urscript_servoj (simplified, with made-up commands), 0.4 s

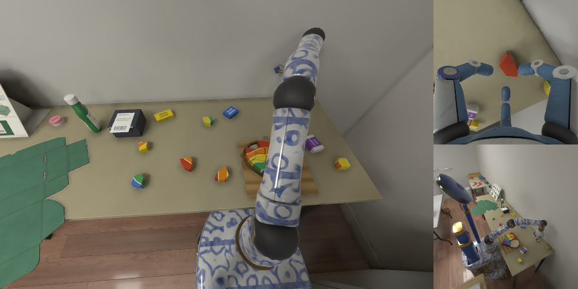R joints 9 47 -29 51 20 87 44, 604 -220 50, 0 0 -100, 25 -97 0, 47, tips 0 -32 133, 28 16 133, -27 16 133. Torso joints 242. Base. Camera 13 146 535, 59 -4 -81, -6 -100 0
servoj([0.1651, 0.8191, -0.5045, 0.8826, 0.3578, 1.5123, 0.7721])
rq_move(170)
set_thumb([0.000, -0.032, 0.133])
set_index([0.028, 0.016, 0.133])
set_middle([-0.027, 0.016, 0.133])
set_torso([0.242])
set_base([0.000, 0.000, 0.0000])

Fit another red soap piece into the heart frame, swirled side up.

servoj([0.1607, 0.8309, -0.5028, 0.9362, 0.3629, 1.4506, 0.7790])
rq_move(172)
set_thumb([0.000, -0.031, 0.133])
set_index([0.027, 0.015, 0.133])
set_middle([-0.026, 0.015, 0.133])
set_base([0.000, 0.000, 0.0001])
